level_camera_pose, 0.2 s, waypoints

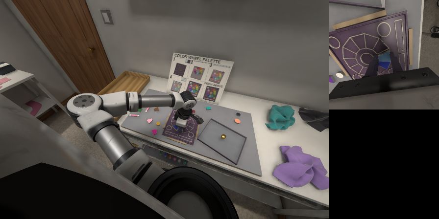R 97 555 346, 0 100 1, -35 1 -94, 32. Base. Camera 1361, 0 75 66, 100 0 0
R524639337500600501465501406032 B500500500

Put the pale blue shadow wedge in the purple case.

R524640337500600501465501406026
